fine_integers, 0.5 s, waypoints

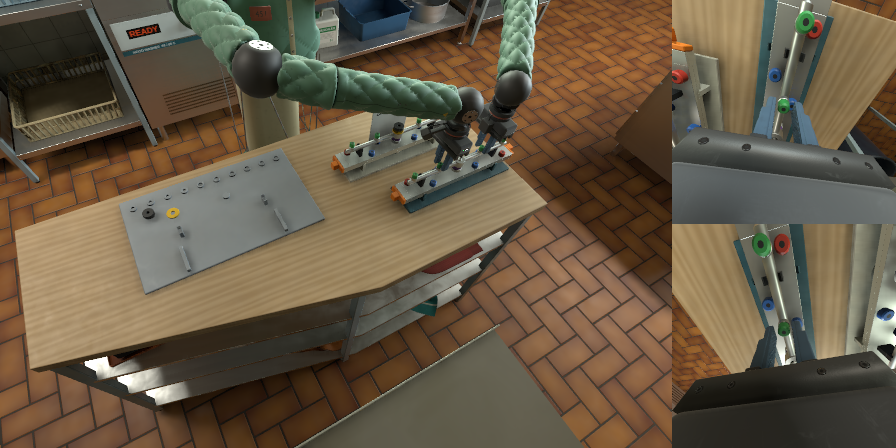R 756 336 119, 0 0 -100, -99 -15 0, 23. L 732 492 119, 0 0 -100, 99 15 -1, 23. Base. Camera 1357 -246 938, -50 22 -84, 33 94 5
75593,33598,11890,23858,-20419,-32,2331,73218,49228,11874,-20530,-23761,91,2338,0,0,0

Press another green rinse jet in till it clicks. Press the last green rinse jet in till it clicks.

75475,33463,13515,23859,-20423,-33,2336,73132,49229,13472,-20530,-23770,83,2338,0,-2,1
